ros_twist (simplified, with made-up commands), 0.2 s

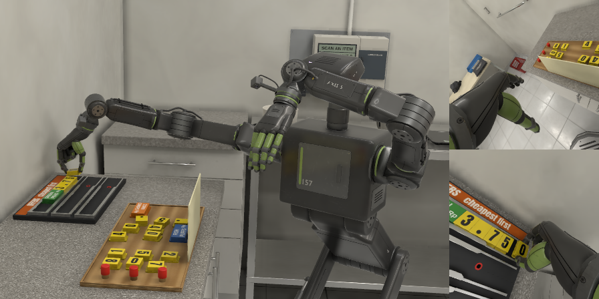R 347 -763 46, -5 13 -99, 46 -87 -14, 19, tips 15 24 124, 15 69 125, 7 45 63, -10 42 56, -22 42 51. L 426 -8 238, 0 0 -100, -100 0 0, 96, tips 15 12 123, 21 -106 124, 4 -106 125, -13 -107 122, -28 -104 102. Base. Camera 1713 714 671, -81 -53 -27, -55 83 3

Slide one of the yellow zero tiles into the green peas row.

right_twist: {linear: {x: -0.002, y: 0.002, z: -0.022}, angular: {x: -0.01, y: 0.04, z: 0.00}}
right_gripper: {position: 0.003}
right_thumb: {thumb_x: 0.000, thumb_y: 0.000, thumb_z: 0.000}
right_index: {index_x: 0.000, index_y: 0.000, index_z: 0.000}
right_middle: {middle_x: 0.000, middle_y: 0.000, middle_z: 0.000}
right_ring: {ring_x: 0.000, ring_y: 0.000, ring_z: 0.000}
right_little: {little_x: 0.000, little_y: 0.000, little_z: 0.000}
left_twist: {linear: {x: 0.000, y: 0.000, z: 0.000}, angular: {x: 0.00, y: 0.00, z: 0.00}}
left_gripper: {position: 0.096}
left_thumb: {thumb_x: 0.000, thumb_y: 0.000, thumb_z: 0.000}
left_index: {index_x: 0.000, index_y: 0.000, index_z: 0.000}
left_middle: {middle_x: 0.000, middle_y: 0.000, middle_z: 0.000}
left_ring: {ring_x: 0.000, ring_y: 0.000, ring_z: 0.000}
left_little: {little_x: 0.000, little_y: 0.000, little_z: 0.000}
cmd_vel: {linear: {x: 0.000, y: 0.000}, angular: {z: 0.00}}
